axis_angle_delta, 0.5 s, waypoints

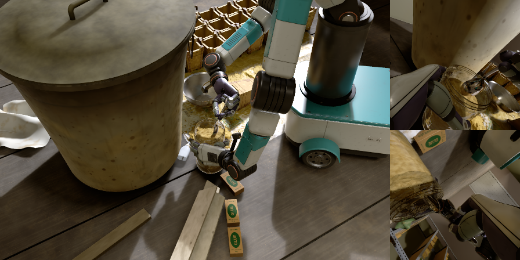R 354 242 257, 19 98 5, -92 19 -34, 0, tips 16 41 121, 23 54 121, 6 54 122, -8 29 64, -17 31 56. L 389 253 135, 15 -89 -44, -98 -19 6, 93, tips 11 11 120, 22 -113 114, 3 -106 122, -13 -105 119, -28 -97 101. Camera 185 1193 1204, 18 -67 -72, -98 -21 -4

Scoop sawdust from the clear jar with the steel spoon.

right position: -1.1 -0.9 2.2; rotation: -0.15 -0.85 0.51 12.5; thumb: 0.2 1.2 -0.5; index: -0.1 -0.6 -0.2; middle: 0.0 -0.5 -0.2; ring: 0.0 0.0 -0.1; little: 0.0 0.0 0.1
left position: 0.0 0.0 0.0; gripper: 9.1; thumb: 0.0 -0.4 0.0; index: 0.0 -0.1 0.0; middle: 0.1 0.8 0.2; ring: 0.0 0.1 0.0; little: 0.0 0.0 0.0
